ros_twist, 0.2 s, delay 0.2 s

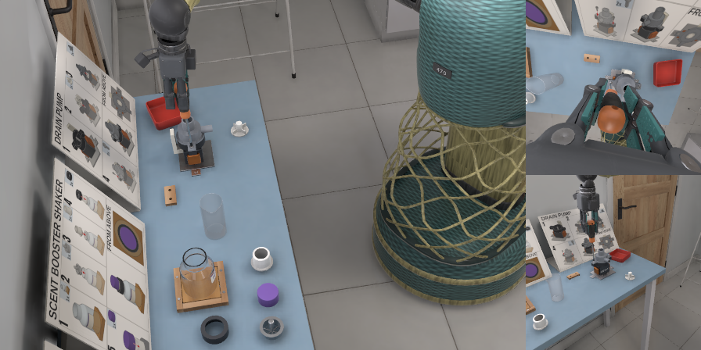R 849 -283 249, 4 -6 -100, -68 -73 1, 31. Camera 1584 916 1433, -43 -53 -73, -73 68 -6

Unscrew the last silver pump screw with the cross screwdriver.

twist: {linear: {x: 0.000, y: 0.013, z: 0.000}, angular: {x: 0.04, y: 0.00, z: 1.52}}
gripper: {position: 0.000}
